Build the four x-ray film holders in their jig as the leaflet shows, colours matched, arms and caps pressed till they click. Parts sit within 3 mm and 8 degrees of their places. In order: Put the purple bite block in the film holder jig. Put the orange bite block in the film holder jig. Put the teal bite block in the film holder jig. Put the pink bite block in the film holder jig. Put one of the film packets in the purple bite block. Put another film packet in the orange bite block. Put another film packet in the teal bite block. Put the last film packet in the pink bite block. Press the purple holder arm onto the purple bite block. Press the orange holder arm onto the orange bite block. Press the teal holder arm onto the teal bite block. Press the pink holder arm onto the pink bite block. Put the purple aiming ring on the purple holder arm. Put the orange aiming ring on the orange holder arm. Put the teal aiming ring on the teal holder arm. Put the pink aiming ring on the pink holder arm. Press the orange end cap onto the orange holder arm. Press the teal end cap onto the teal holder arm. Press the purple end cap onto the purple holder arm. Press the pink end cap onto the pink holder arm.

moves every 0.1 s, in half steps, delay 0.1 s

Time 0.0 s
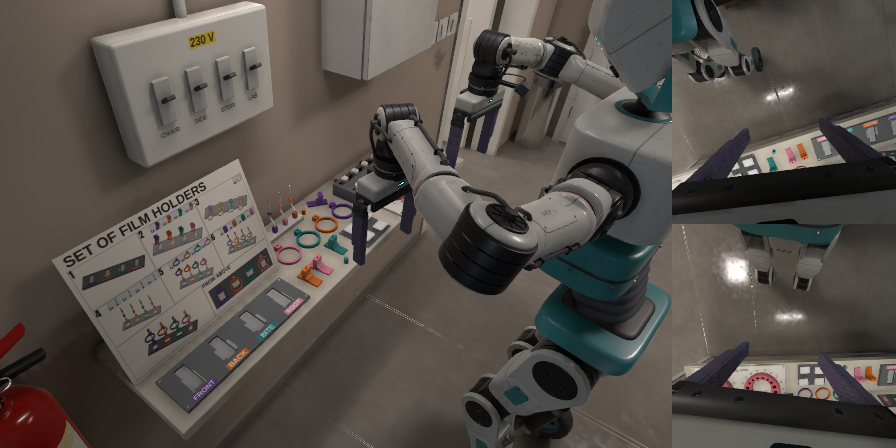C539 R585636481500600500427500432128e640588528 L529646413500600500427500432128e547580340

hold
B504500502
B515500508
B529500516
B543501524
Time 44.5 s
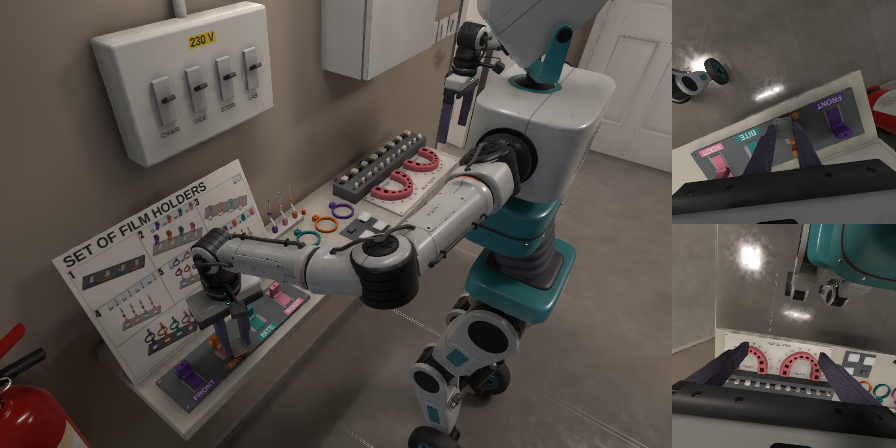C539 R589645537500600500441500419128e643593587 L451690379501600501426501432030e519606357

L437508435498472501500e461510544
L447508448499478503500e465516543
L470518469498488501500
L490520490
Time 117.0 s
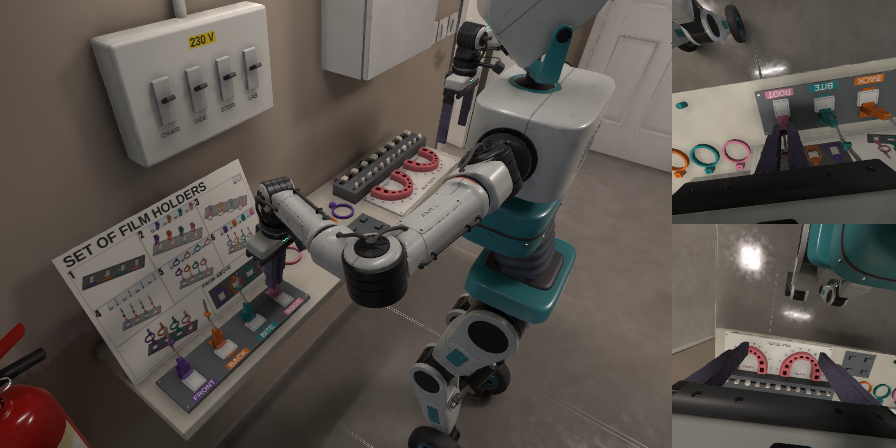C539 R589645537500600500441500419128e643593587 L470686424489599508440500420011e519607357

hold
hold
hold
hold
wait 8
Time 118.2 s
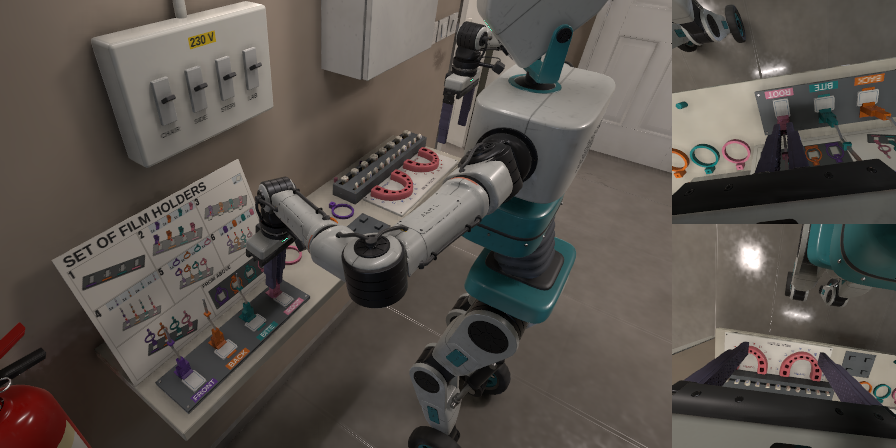C539 R589645537500600500441500419128e643593587 L470686424489599508440500420011e519607357

hold
hold
hold
hold
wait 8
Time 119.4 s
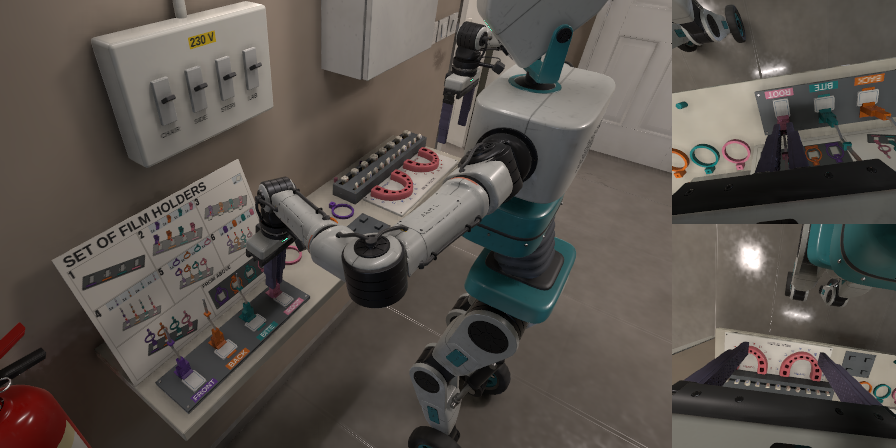C539 R589645537500600500441500419128e643593587 L470686424489599508440500420011e519607357

hold
hold
hold
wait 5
L500502500
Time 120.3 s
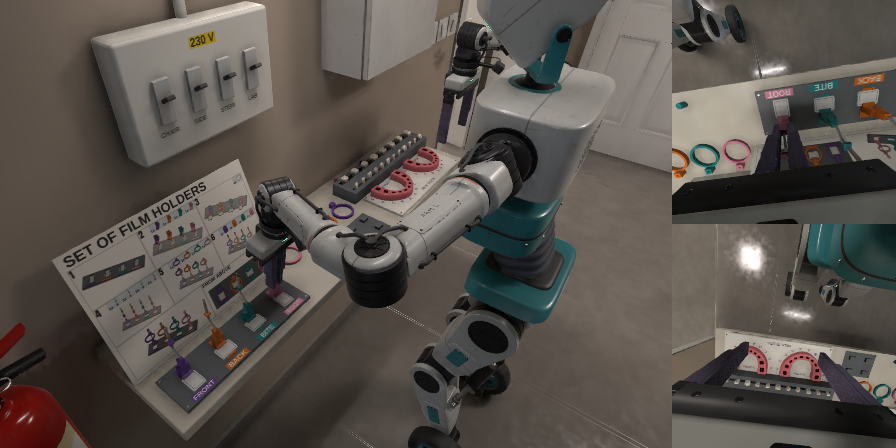C539 R589645537500600500441500419128e643593587 L470686424489599508440500420011e519607357

L500504500500500500511
hold
hold
hold
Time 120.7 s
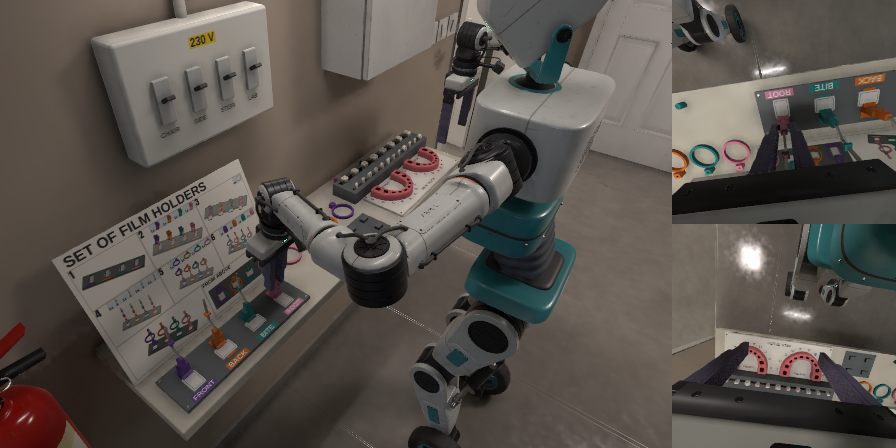C539 R589645537500600500441500419128e643593587 L470686424489599508440500420022e519607357

L502500499
L509496492
L521488485
L532470479
L537456483
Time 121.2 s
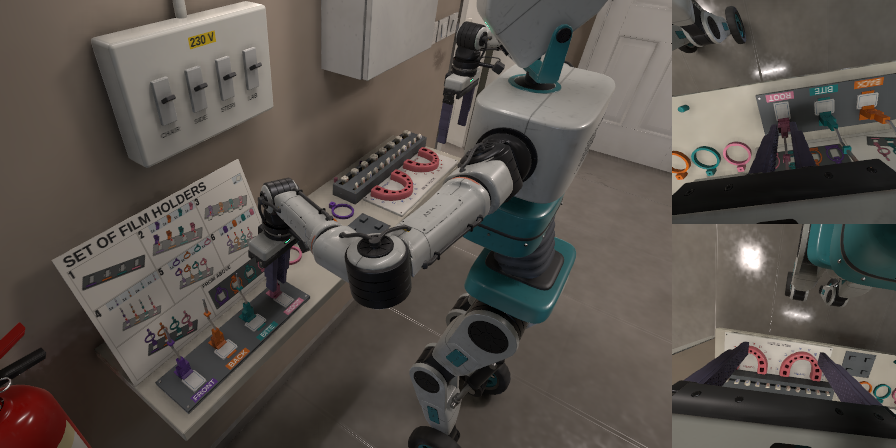C539 R589645537500600500441500419128e643593587 L473684422489599508440500420022e522604354

L532462528501500502500
L527478574
L524492597
L526500601502500499500e445534560
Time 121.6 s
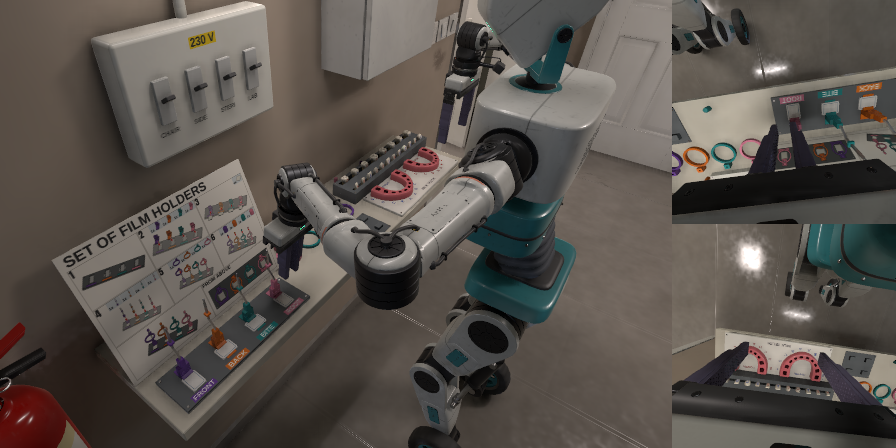C539 R589645537500600500441500419128e643593587 L480677431488599509440500420022e517607359

L526506601503500501500e447532568
L525508599502500503500
L527514598
L525516599501500502503
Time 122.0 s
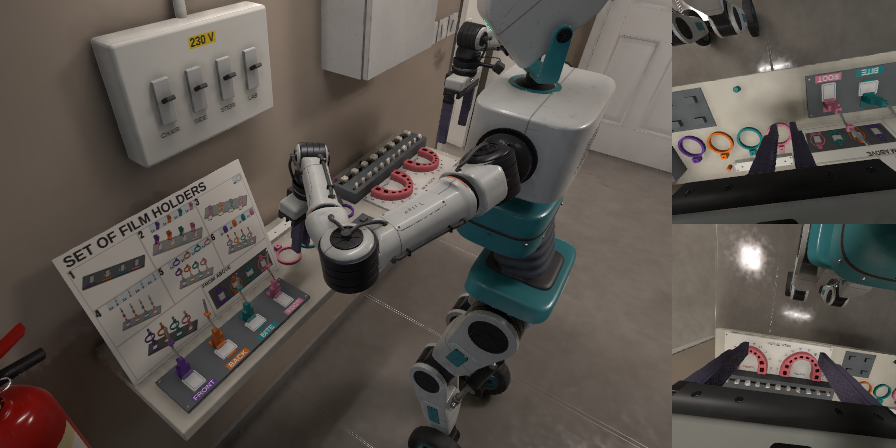C539 R589645537500600500441500419128e643593587 L485679453487599510440500420022e506615375

L525516599
L527514598504500502500
L527516598
L525516599
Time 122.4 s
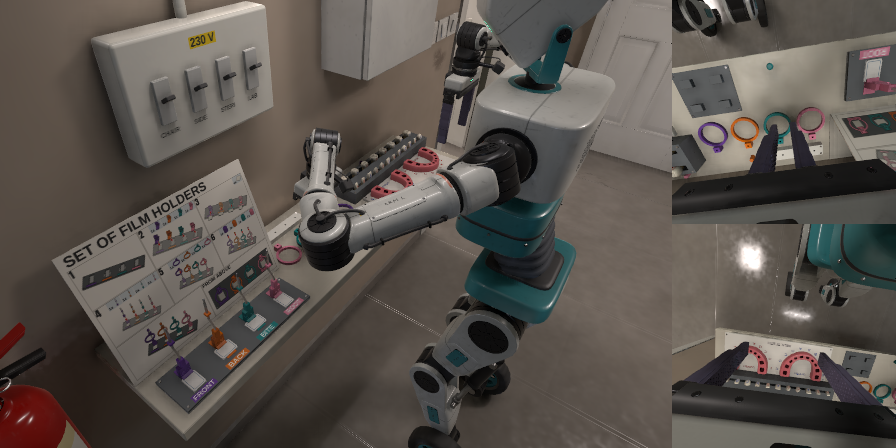C539 R589645537500600500441500419128e643593587 L491682474486598511441500420025e500622395

L525516599501500502500
L524516597502500503500e497514594
L524516597e502510591
L524514597504500502500e509510592
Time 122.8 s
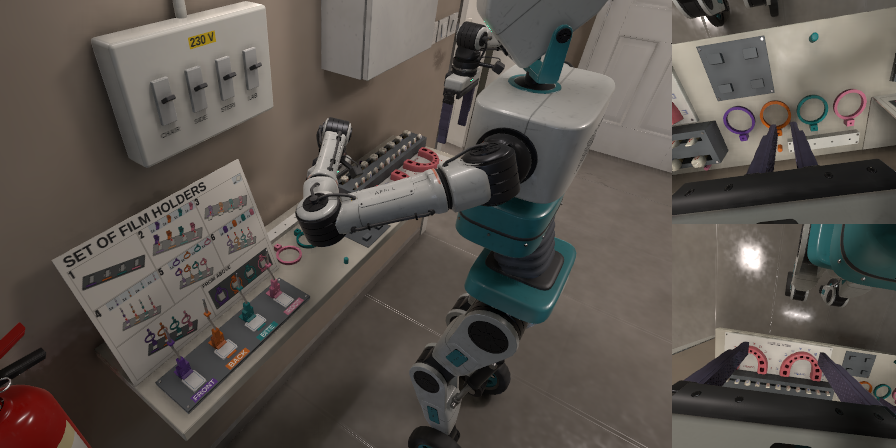C539 R589645537500600500441500419128e643593587 L496686496484598511441499419025e499626417

L524514593
L520516583
L514520552
L506522522
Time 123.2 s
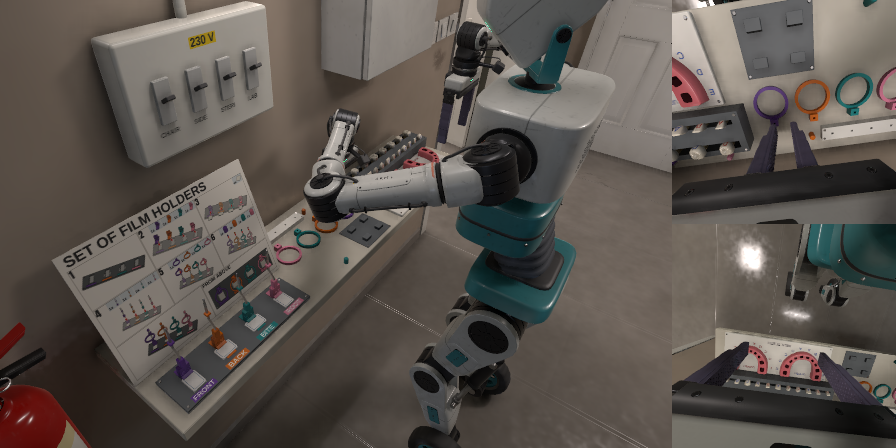C539 R589645537500600500441500419128e643593587 L501689515484598511441500419025e503628433

L501516506503500501500
hold
hold
hold
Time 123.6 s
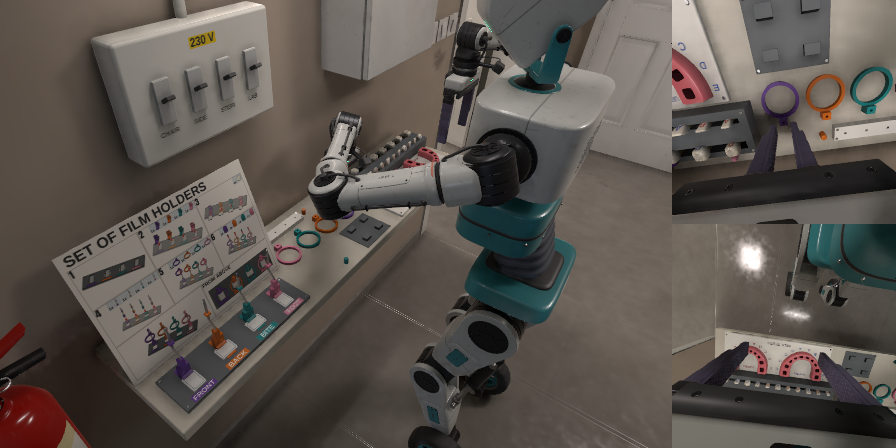C539 R589645537500600500441500419128e643593587 L501692516483598512441500419025e503629434

L499508498
L501518497
L502522499
L500520500
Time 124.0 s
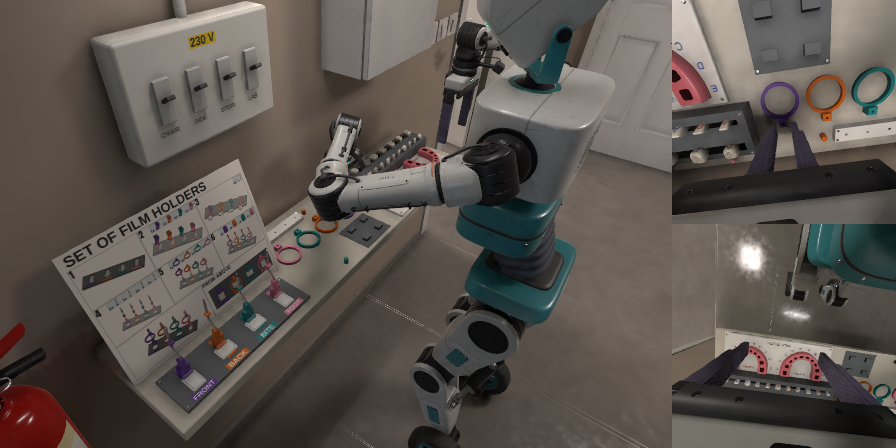C539 R589645537500600500441500419128e643593587 L501695516483598512441500419025e503631433

hold
L500502500
L500500500501500502475
hold
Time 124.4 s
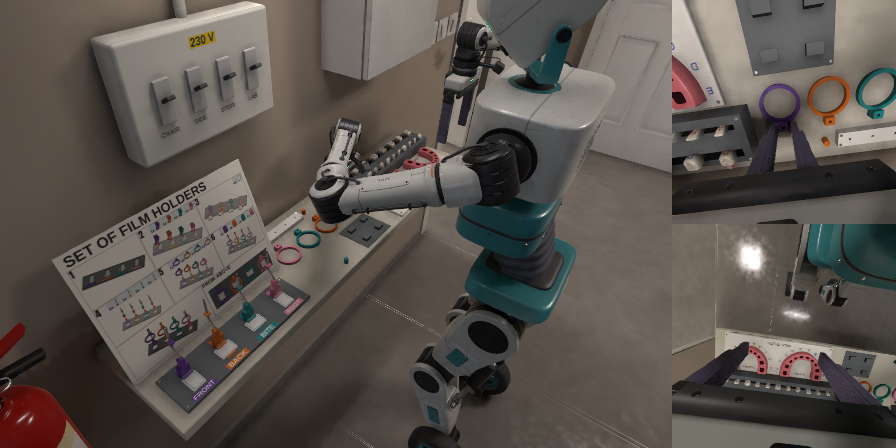C539 R589645537500600500441500419128e643593587 L501696516483598513441500419025e504631433

hold
hold
hold
hold
L499486498
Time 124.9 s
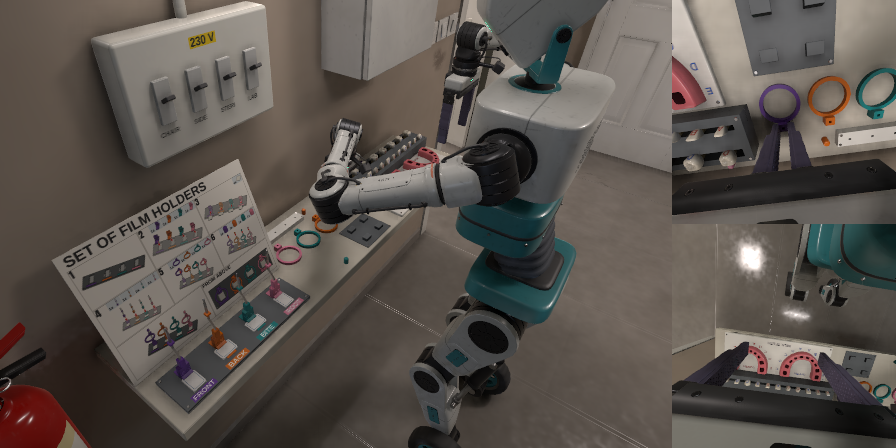C539 R589645537500600500441500419128e643593587 L501697516483598513441500419015e504631433

L495474491
L480464465
L467460438
L460456424e476472424
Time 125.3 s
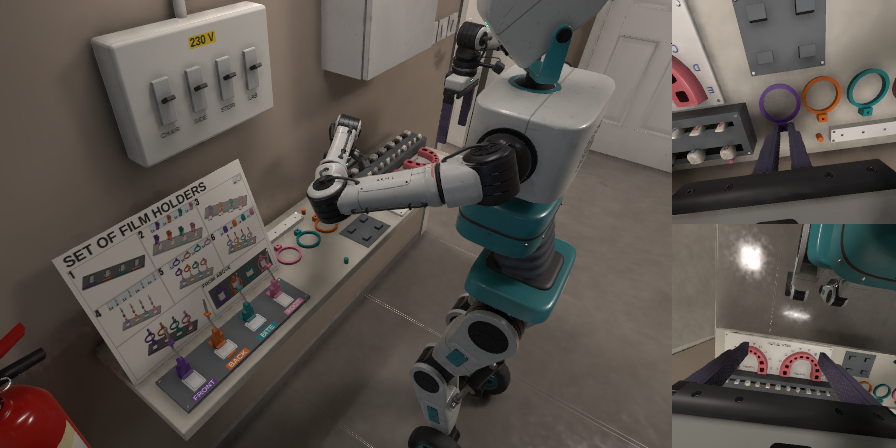C539 R589646537500600500441500419128e643593587 L498690511482598513441500419015e501628425

L456454417e481468419
L456452417e488472419
L456452417e493470421
L456454417
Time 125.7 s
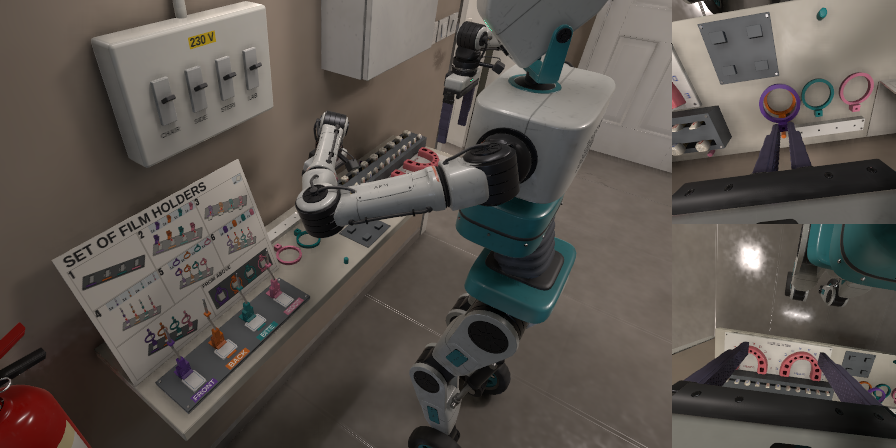C539 R589645537500600500441500419128e643593587 L489680493483598513441500419015e498622407

L454454418
L454452418
L456452417
L456454417
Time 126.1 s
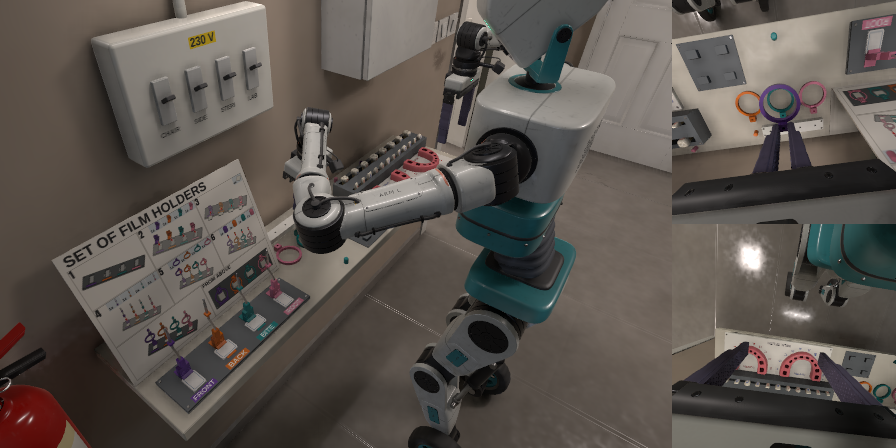C539 R589646537500600500441500419128e643593587 L479670475483598513441500419015e500615390

L456454417
L454456418
L453458416
L453468412
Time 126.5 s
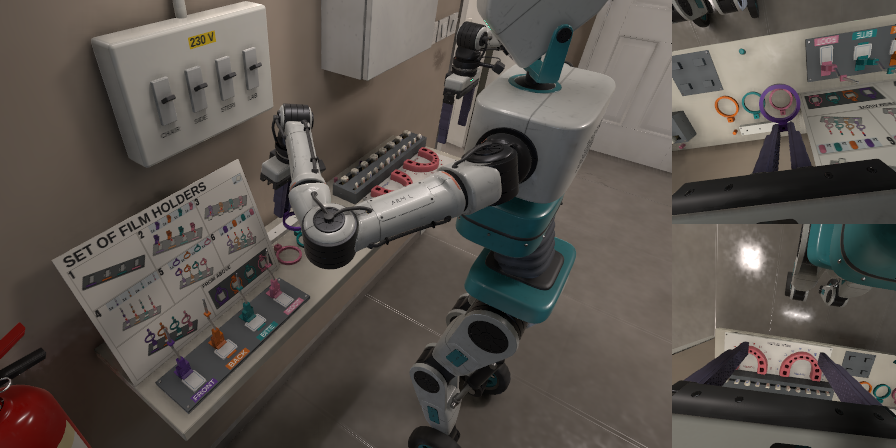C539 R589645537500600500441500419128e643593587 L470660456483598513441500419015e505610376

L452478410
L451490408
L451496408
L451500408
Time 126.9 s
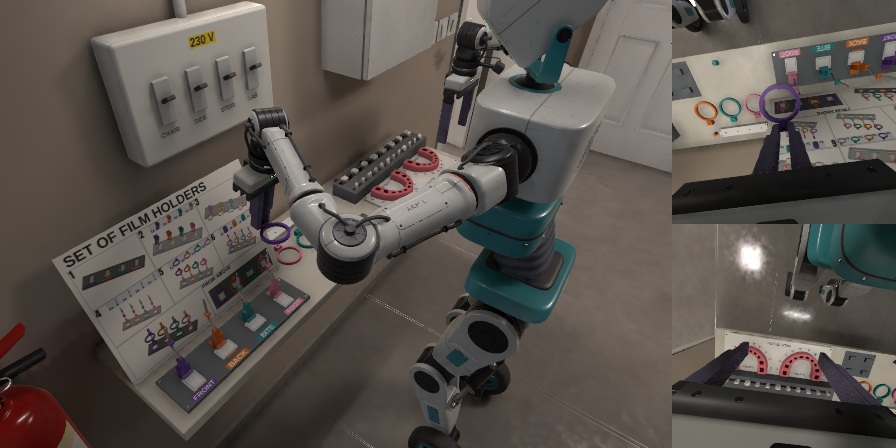C539 R589645537500600500441500419128e643593587 L459656436483598513441500419015e512607365

L450500406
L450500406
L448500407
L448500407498500501500
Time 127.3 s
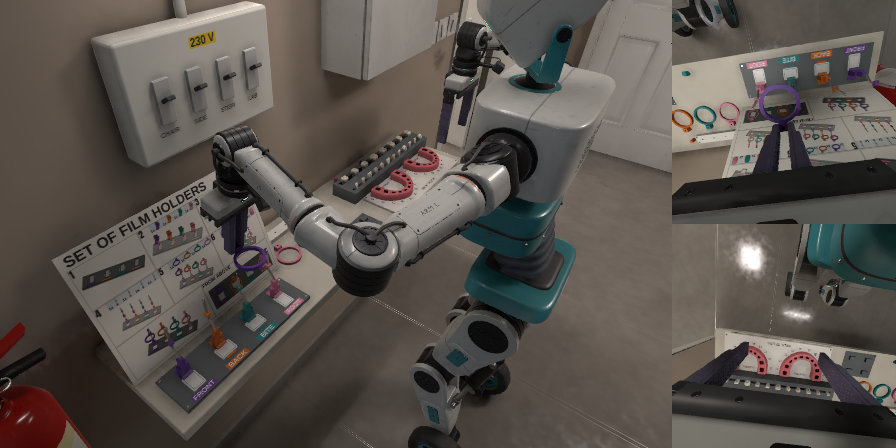C539 R589645537500600500441500419128e643593587 L448656416483598513441501419015e516604359

L451500408
L451500408
L450500406498500501500
L450500406
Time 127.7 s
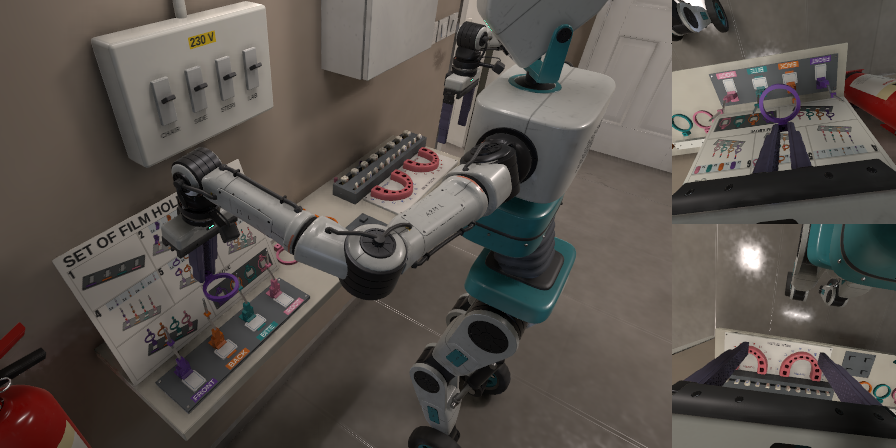C539 R589645537500600500441500419128e643593587 L438656395483598513440501420015e517604359

L450500411
L458504423e480498521
L466510441e481496523
L480514465
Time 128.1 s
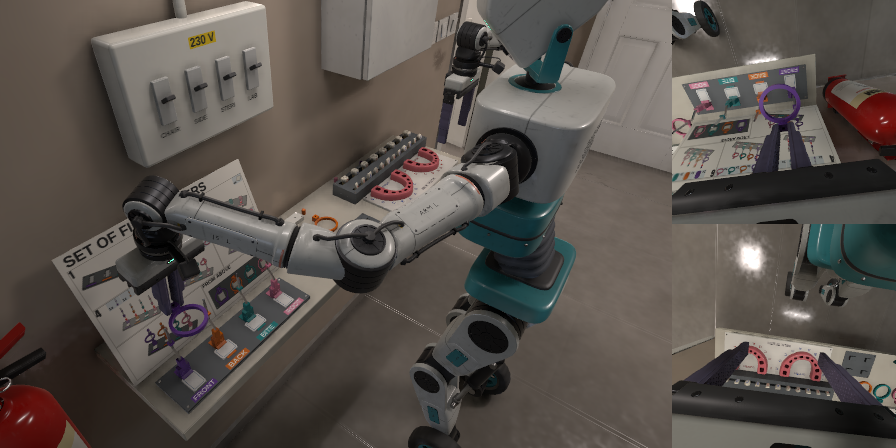C539 R589645537500600500441500419128e643593587 L428656377484598514440501420015e512604364

L493518488
hold
L499502503
hold
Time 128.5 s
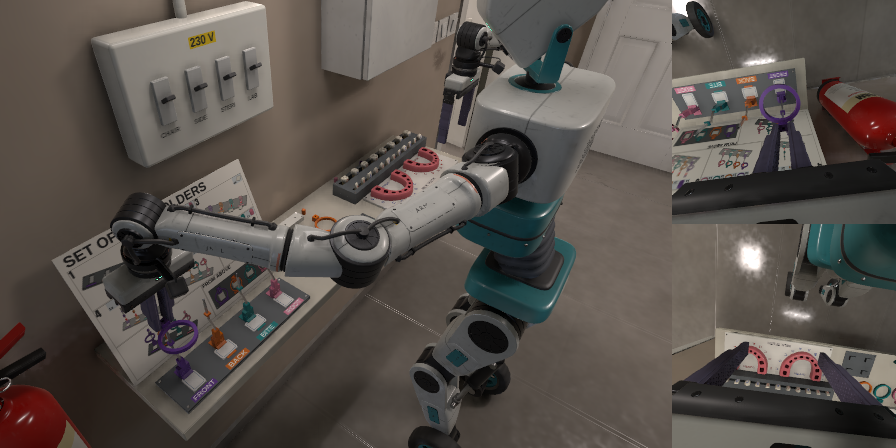C539 R589645537500600500441500419128e643593587 L426659374483598513440500420015e512605364

hold
L500504500
L498510501501498502500
L500514500
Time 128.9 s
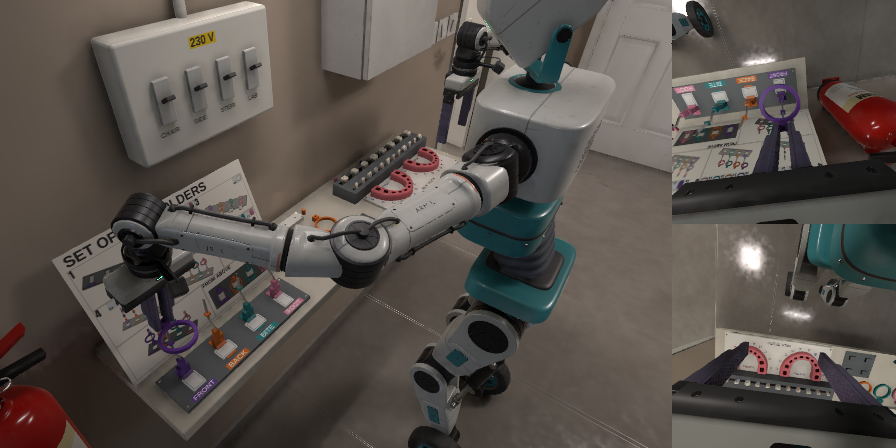C539 R589645537500600500441500419128e643593587 L426660374482598513441500419015e512605364

L500514500
L500514500
L500514500
L499508498
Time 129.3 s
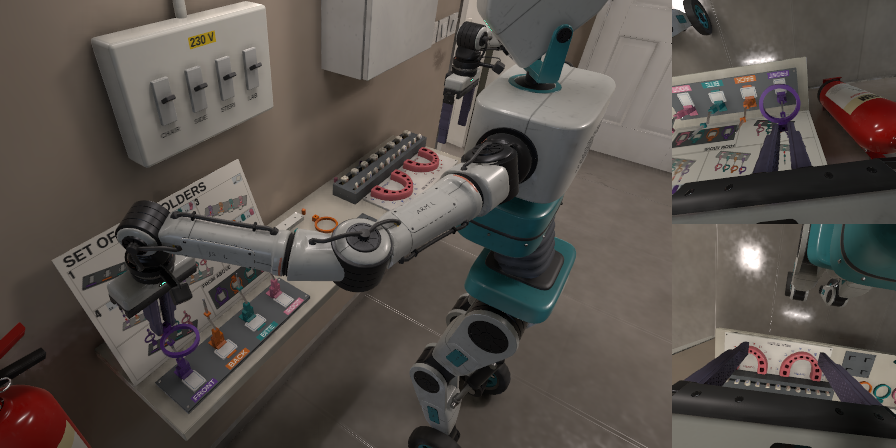C539 R589645537500600500441500419128e643593587 L426663374482598513441500419015e513606363

hold
L500500500
hold
L500502500
L500510500
L500520500
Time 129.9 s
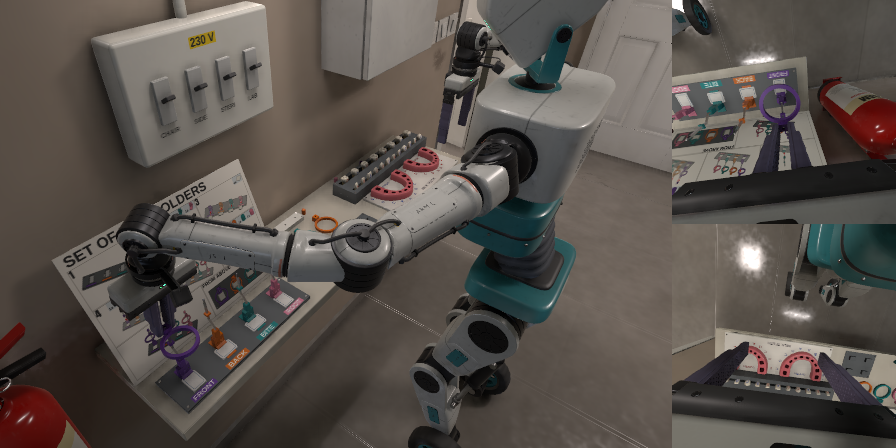C539 R589645537500600500441500419128e643593587 L426664374482598513441500419015e513606363

L500528500
L500528500
L500522500
L500514500
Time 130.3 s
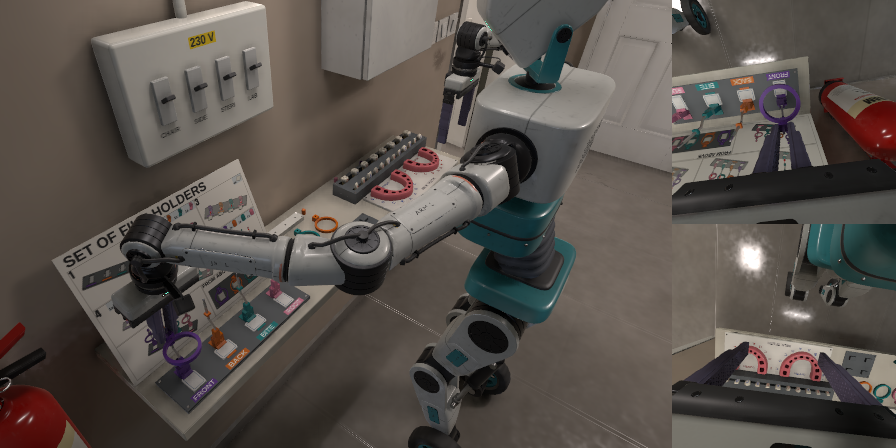C539 R589645537500600500441500419128e643593587 L426669374482598513441500419015e513607363

hold
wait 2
L500500500500500500510
hold
hold
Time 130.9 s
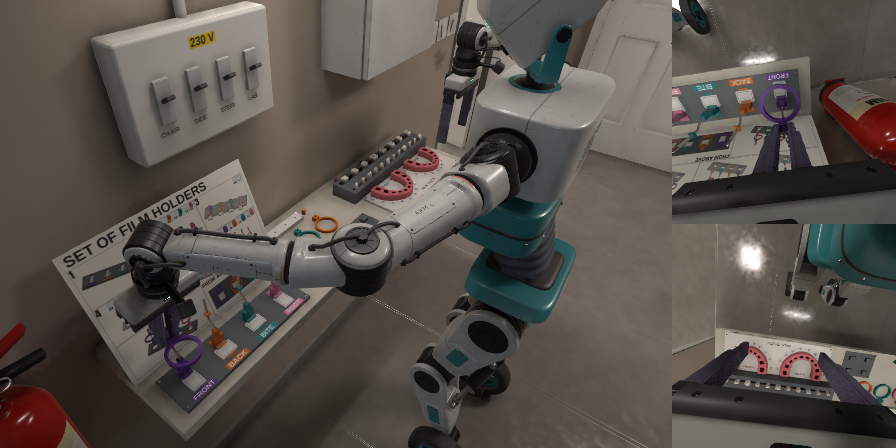C539 R589645537500600500441500419128e643593587 L426671374482598513441500419015e513607363

hold
L500498500
L500486500
L500468500
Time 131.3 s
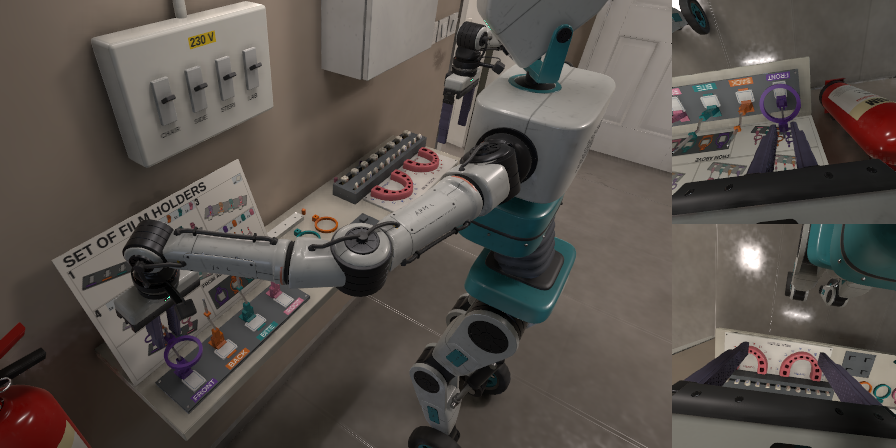C539 R589645537500600500441500419128e643593587 L426670374482598513441500419025e513607363

L502446503
L507432512
L528444539
L549468569
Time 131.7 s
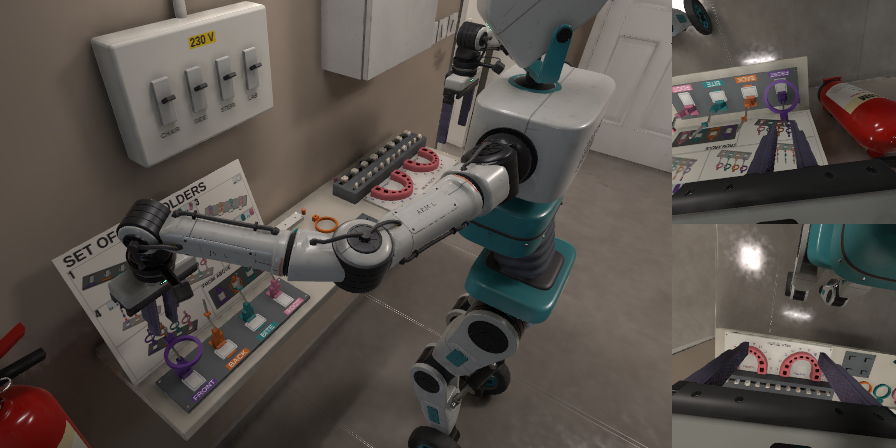C539 R589645537500600500441500419128e643593587 L428658376482597513441500419025e515604361

L562486582499500498500
L565494587
L565500587501500497500
L565502587
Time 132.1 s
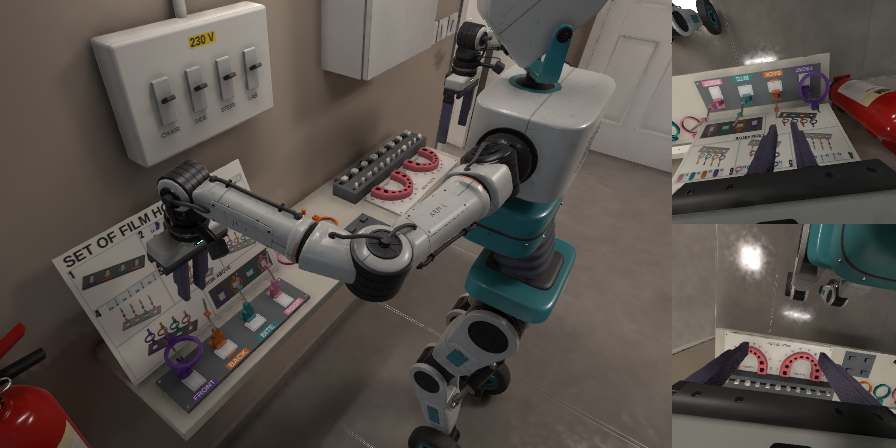C539 R589645537500600500441500419128e643593587 L441655394482598511441498419025e520602355

L563502588500500496500
L563500588
L563500588
L565502587
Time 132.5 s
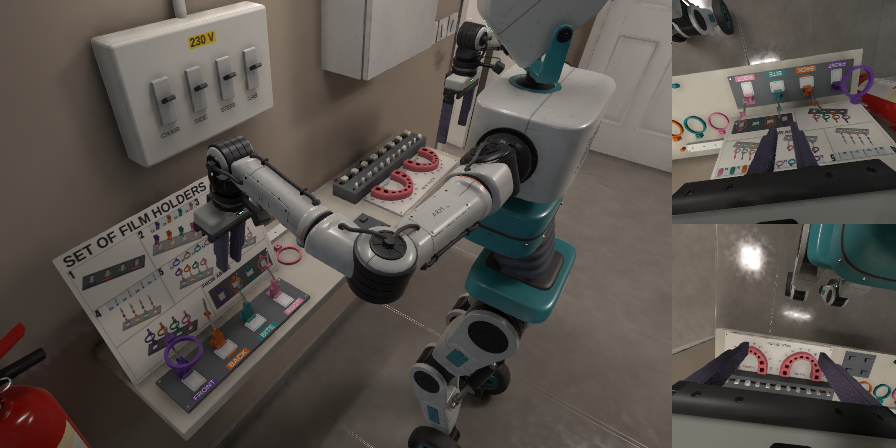C539 R589645537500600500441500419128e643593587 L454655413483598510442498419025e519603356

L563508588500502496500
L562512587e470510529
L560522583500500496500e471510533
L559530581500500496500e470516536
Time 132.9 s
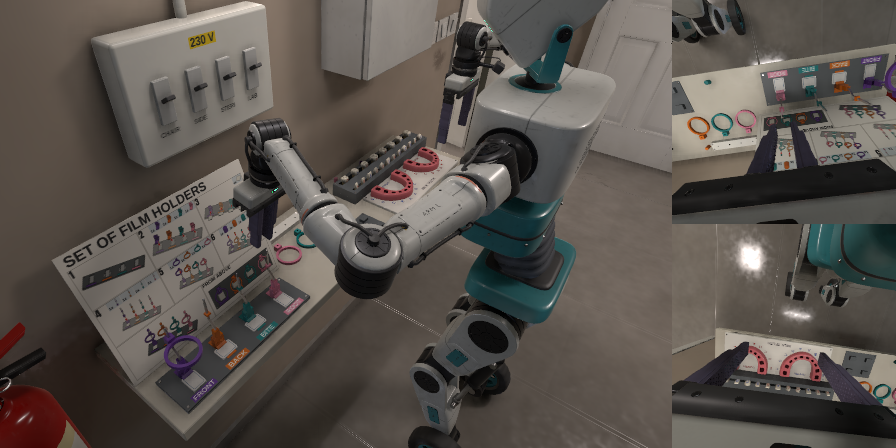C539 R589645537500600500441500419128e643593587 L468657432484598510441499419025e514605362

L561540580500500496500
L558542580498500497500
L552544581497502495500
L546546582497502495500
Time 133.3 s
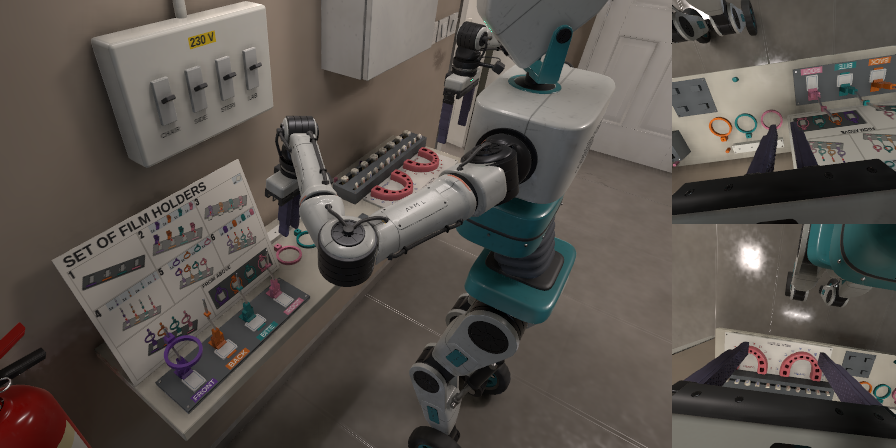C539 R589645537500600500441500419128e643593587 L481666450487599508441499419025e506611375

L534546587498500492500
L524546593498500492500
L516544595496500493500e475524596
L510544593497500495500e482522601
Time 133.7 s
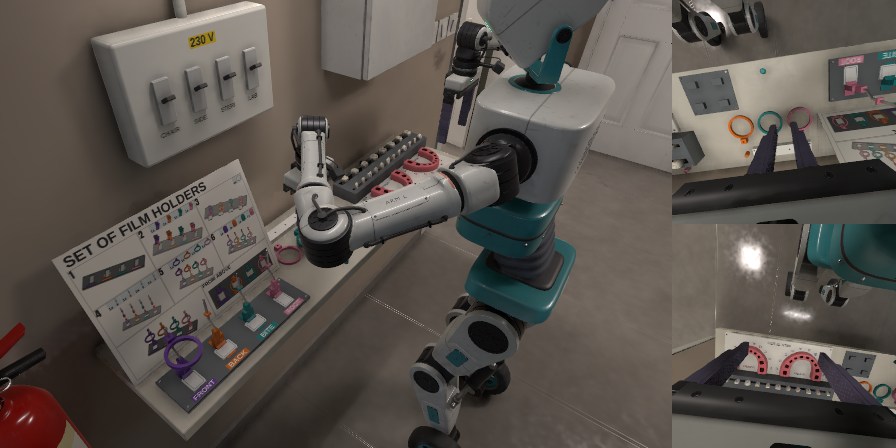C539 R589645537500600500441500419128e643593587 L487676470493600505441500419025e499618395

L506542594497500495500
L506544594496502493500
L505542592497502495500
L505540580498500497500
